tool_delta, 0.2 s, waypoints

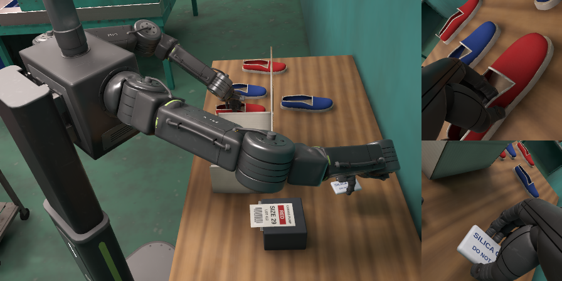R 272 764 699, 0 100 0, -19 0 98, 36, tips 13 13 104, 17 62 105, 4 61 105, -10 61 102, -23 59 92. L 8 867 1203, 0 100 0, -39 0 -92, 0, tips 14 -33 103, 18 -47 105, 4 -44 105, -11 -41 103, -23 -41 92. Base. Camera 895, -7 64 77, 99 10 0

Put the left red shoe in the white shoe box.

R500500500500500500485t500515498i501492498m500496499r500498500l500500500 L499500488t504467480i498524488m501512493r501507497l500500500 B500500500
